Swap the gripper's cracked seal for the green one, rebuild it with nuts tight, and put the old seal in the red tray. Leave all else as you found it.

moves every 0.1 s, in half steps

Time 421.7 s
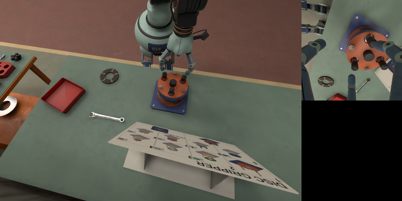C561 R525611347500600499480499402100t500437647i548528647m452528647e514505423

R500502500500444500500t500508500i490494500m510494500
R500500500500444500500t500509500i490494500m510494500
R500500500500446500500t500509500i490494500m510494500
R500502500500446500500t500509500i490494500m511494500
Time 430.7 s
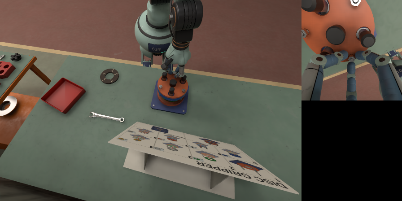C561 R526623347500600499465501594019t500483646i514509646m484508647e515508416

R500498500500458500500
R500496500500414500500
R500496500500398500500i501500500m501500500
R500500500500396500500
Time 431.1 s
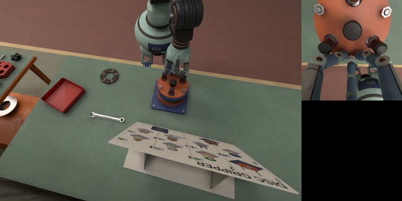C561 R526623347500600499418500557018t500483646i513509646m484508647e515508416

R500500500500396500500
R500502500500394500500i503500501
R500500500501396498500
R500500500501396498500
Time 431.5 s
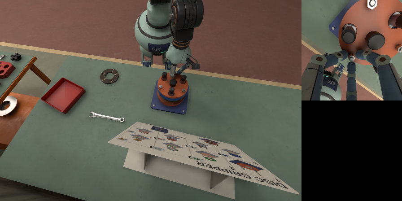C561 R526623347500600499402500482019t500483646i515509647m484508647e515508416

R498500499500396500500
R500500500500396500500
R500500500500396500500
R500500500500396500500
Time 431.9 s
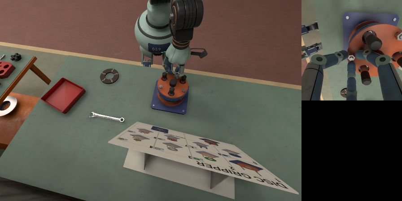C561 R525623347500600499443499418019t500483646i515509647m484508647e515508417

R500500500500396500500
R500500500500396500500
R503502499500396500500
R501502498502396501500m500502500
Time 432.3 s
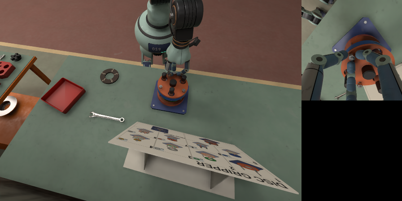C561 R526623347500600499517499402018t500483646i515509647m486507647e515507417

R501500498502396501500m499503500
R500500500500394500500m500501500
R500500500500396500500
R500500500500396500500
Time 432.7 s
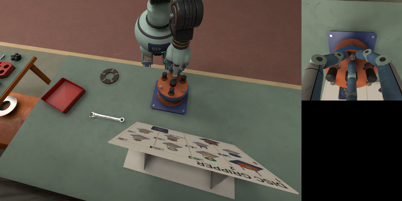C561 R526623347500600499582499442019t500483646i515509647m485509647e515508416

R500500500500396500500
R500500500500394500500
R500500500500394500500
R500500500500396500500
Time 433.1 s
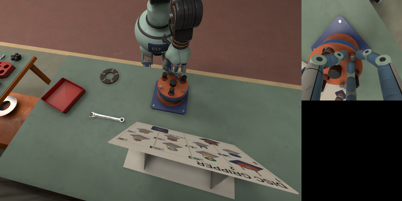C561 R525623347500600499598500517017t500483646i515509647m486506646e515508417

R502500501500396500500m499503500
R503500499502396501500
R500500500502396501500
R500502500500396500500
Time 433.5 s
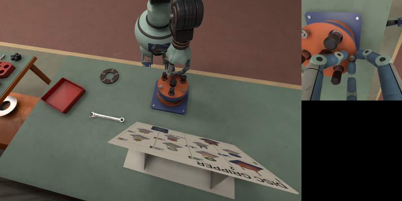C561 R526623347500600500558500582019t500483646i515509647m485509646e515508416

R500500500498394499500
R500500500500402500500
R499502502500440500500
R500504500500478500500t500505500i495497500m504498500
